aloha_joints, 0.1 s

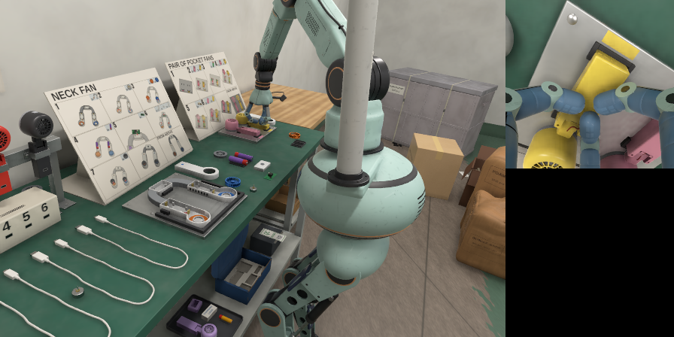R joints 38 46 92 7 36 -138, 414 -343 829, 0 -1 -100, -8 100 -1, 10, tips 0 -14 131, 11 6 131, -11 6 131. Torso joints 289. Base. Camera -227 934 1315, 41 -80 -44, -87 -49 8
[0.661, 0.809, 1.607, 0.120, 0.623, -2.402, 0.07, 0.000, -0.014, 0.131, 0.011, 0.006, 0.131, -0.011, 0.006, 0.131, 0.289, 0.000, 0.000, 0.000]

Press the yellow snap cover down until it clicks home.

[0.658, 0.833, 1.599, 0.122, 0.610, -2.402, 0.10, 0.000, -0.014, 0.132, 0.013, 0.007, 0.132, -0.013, 0.007, 0.132, 0.289, 0.000, 0.000, 0.000]
